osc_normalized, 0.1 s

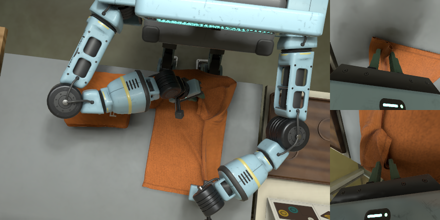R 281 21 835, -1 55 -84, 33 -79 -52, 22. L 613 83 835, 0 8 -100, -6 -99 -8, 25. Base. Camera 476 -81 2002, -11 -1 -99, -12 99 0

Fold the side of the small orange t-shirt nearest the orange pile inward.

[-0.002, -0.013, 0.006, 0.000, 0.000, 0.000, 0.59, -0.001, -0.016, 0.000, 0.000, 0.000, 0.000, 0.54, 0.000, 0.000, 0.000]
